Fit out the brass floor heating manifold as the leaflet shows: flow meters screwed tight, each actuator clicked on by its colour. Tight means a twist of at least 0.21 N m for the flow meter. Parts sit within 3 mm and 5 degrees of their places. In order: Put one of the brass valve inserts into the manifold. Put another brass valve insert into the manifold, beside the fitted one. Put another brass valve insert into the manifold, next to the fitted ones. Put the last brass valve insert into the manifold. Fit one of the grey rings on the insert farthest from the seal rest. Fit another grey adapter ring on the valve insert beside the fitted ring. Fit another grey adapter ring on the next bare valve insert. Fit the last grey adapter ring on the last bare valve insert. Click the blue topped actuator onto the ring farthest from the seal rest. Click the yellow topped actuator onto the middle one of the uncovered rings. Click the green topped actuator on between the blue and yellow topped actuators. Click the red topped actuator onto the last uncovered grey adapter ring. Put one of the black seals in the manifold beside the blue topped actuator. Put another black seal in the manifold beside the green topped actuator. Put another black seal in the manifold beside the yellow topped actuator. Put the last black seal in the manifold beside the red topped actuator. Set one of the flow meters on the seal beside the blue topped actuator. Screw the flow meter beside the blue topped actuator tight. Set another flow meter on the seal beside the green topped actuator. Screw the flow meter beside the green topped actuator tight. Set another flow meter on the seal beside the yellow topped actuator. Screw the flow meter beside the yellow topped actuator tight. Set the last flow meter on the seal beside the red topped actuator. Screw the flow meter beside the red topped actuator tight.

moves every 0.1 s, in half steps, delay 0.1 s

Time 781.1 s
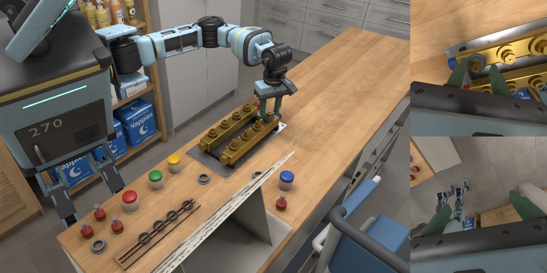C540 R339608336499600500420500440110e276561379 L550665466500600500405500467043e504616525

L474474400502494500500e531476438
L476486402500494500500e529474436
L477494414500494500500e523478440
L479502424500496500500
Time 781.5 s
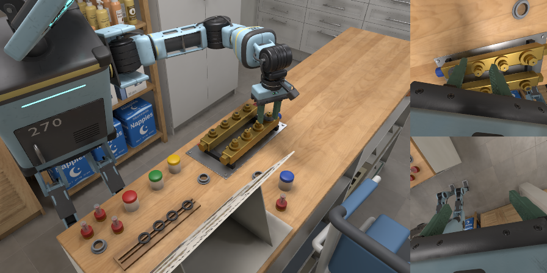C540 R339608336499600501420500440110e276561379 L545660446500600500407500463043e510611511

L477506414498496500500
L475518404500494500500
L476538404500492500500
L477554416
